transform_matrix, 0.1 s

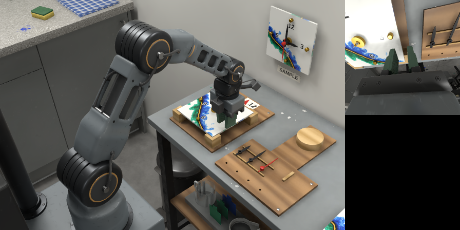R 537 27 934, 1 1 -100, -5 -100 -1, 23. Camera -171 -634 1747, 47 62 -63, 76 -64 -6
matrix: 0.999 -0.046 0.008 0.537 -0.046 -0.999 0.006 0.027 0.008 -0.007 -1.000 0.934; gripper: 0.023

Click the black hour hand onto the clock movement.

matrix: 0.999 -0.046 0.007 0.524 -0.046 -0.999 0.002 -0.026 0.007 -0.002 -1.000 0.914
